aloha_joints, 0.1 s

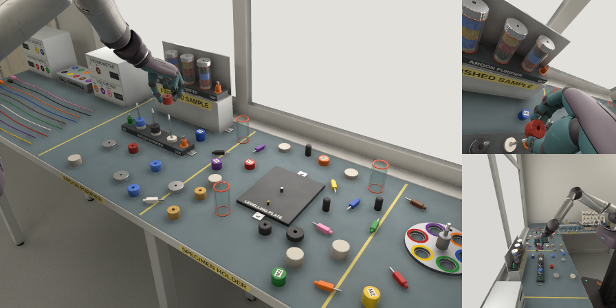R joints 13 62 52 92 77 -55 -78, 628 164 159, 0 -1 -100, 96 -28 0, 22, tips 15 27 124, 24 64 126, 6 66 125, -10 42 56, -22 42 51. Torso joints 783. Base. Camera 103 -806 665, 51 66 -55, 78 -63 -4
[0.222, 1.086, 0.909, 1.599, 1.349, -0.962, -1.369, 0.23, 0.015, 0.027, 0.124, 0.024, 0.064, 0.126, 0.006, 0.066, 0.125, -0.010, 0.042, 0.056, -0.022, 0.042, 0.051, 0.783, 0.000, 0.000, 0.000]

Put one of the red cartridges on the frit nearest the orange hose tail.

[0.250, 1.107, 0.884, 1.646, 1.277, -0.900, -1.348, 0.08, 0.017, 0.042, 0.121, 0.023, 0.055, 0.123, 0.006, 0.060, 0.123, -0.011, 0.042, 0.057, -0.021, 0.041, 0.051, 0.783, 0.000, 0.000, 0.000]
